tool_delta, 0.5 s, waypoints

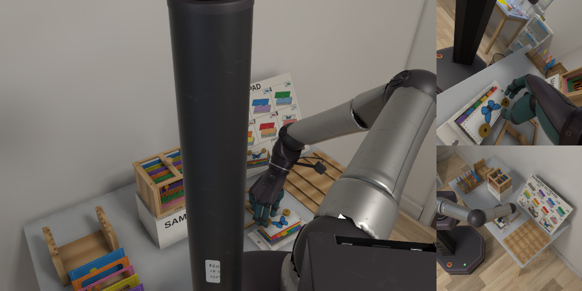R 130 748 718, 0 100 1, -65 0 -76, 30, tips 15 24 125, 24 69 125, 7 69 126, -10 40 66, -22 39 60. Base. Camera 811, -1 57 82, 100 1 0

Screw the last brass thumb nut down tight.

R498499505500501447501t500500500i500500500m500500500r500500500l500500500 B500500500
